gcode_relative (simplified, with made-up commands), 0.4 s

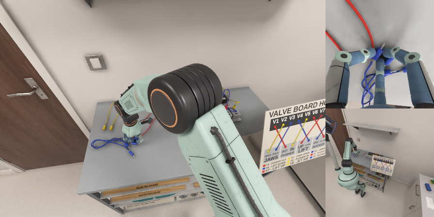R 445 305 875, 1 1 -100, -97 24 0, 15, tips 0 -17 145, 13 8 145, -12 8 145. Base. Camera 51 201 1523, 67 -7 -73, -10 -99 0

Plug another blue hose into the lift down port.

G91 G1 X0.0 Y0.0 Z0.0 A0.0 B0.0 C0.0 S0.0
M100 (thumb) 0.0 8.2 -4.0
M100 (index) -9.7 -5.3 -5.0
M100 (middle) 9.3 -5.1 -5.0
